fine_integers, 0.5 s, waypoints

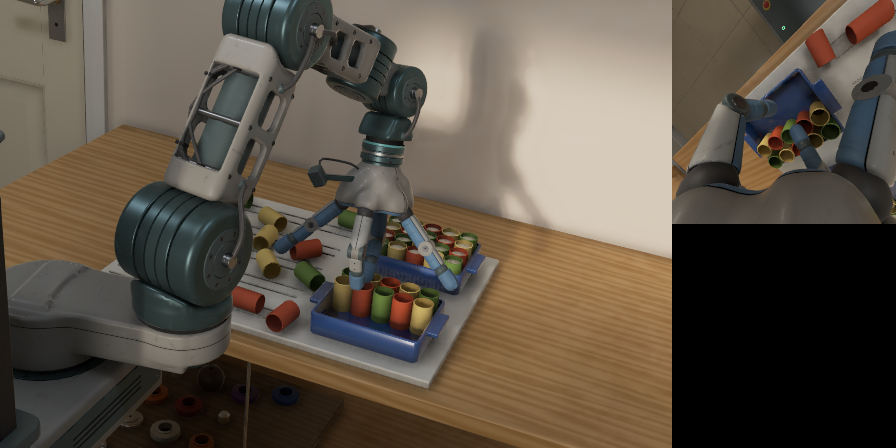R 408 -270 101, -27 -3 -96, 96 6 -27, 32, tips 0 -26 158, 124 0 138, 0 25 158, -124 0 138. Base. Camera -736 -620 764, 85 29 -44, 37 -93 9
40813,-26991,10095,-20173,-21483,3178,3192,0,-2561,15764,12371,0,13844,0,2531,15763,-12394,0,13822,0,0,0

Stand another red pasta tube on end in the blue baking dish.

38607,-18504,8260,-18699,-18941,5876,3194,0,-2503,15788,12394,0,13809,0,2510,15765,-12415,0,13880,0,-1,1
